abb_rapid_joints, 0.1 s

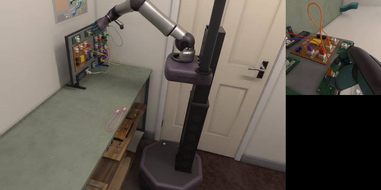R joints 0 56 -53 74 -78 -86 2, 698 -167 1215, 79 -4 -61, -2 100 -8, 11, tips 16 28 124, 16 66 126, 6 43 70, -10 41 61, -22 40 55. Torso joints 865. Base. Camera 120 1258 1667, 11 -84 -53, -98 -17 7
MoveAbsJ [0.2,56.2,-53.4,73.7,-78.1,-85.9,1.6], vmax, fine, tool0;
g_MoveTo 11.4;
Set_thumb [16.0,28.1,124.1];
Set_index [15.7,66.0,125.6];
Set_middle [6.3,43.0,70.1];
Set_ring [-9.8,41.4,61.3];
Set_little [-21.8,39.6,55.0];
Set_torso [865.4];
Set_base [0.0,0.0,0.0];

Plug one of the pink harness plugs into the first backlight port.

MoveAbsJ [-1.2,52.7,-55.0,78.3,-79.9,-87.4,0.2], vmax, fine, tool0;
g_MoveTo 11.0;
Set_thumb [15.1,28.3,124.1];
Set_index [15.6,65.4,125.7];
Set_middle [6.3,42.4,72.2];
Set_ring [-9.7,40.9,62.8];
Set_little [-21.8,39.6,57.0];
Set_base [-0.2,0.0,0.0];
